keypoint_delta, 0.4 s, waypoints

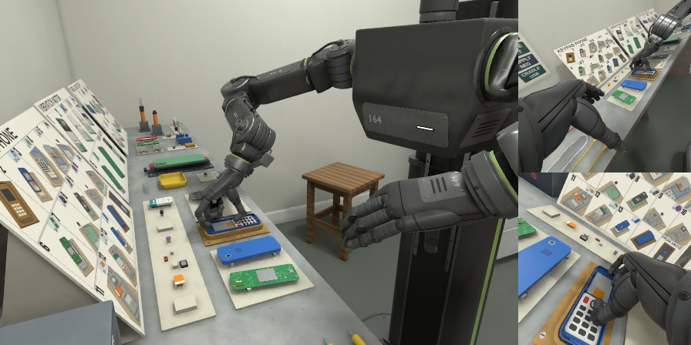R -86 342 631, 8 97 -21, -93 0 -36, 31, tips 13 10 91, 13 69 92, 5 37 62, -8 34 55, -18 34 48. L 151 217 363, -13 91 40, 97 21 -14, 81, tips 13 10 103, 18 -89 104, 3 -90 105, -11 -90 102, -24 -88 86. Base. Camera 353, -1 34 94, 100 3 0

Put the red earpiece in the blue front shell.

R500480499505499502497499499t500500500i500500500m500500500r500500501l501499502 L500500500 B500500500
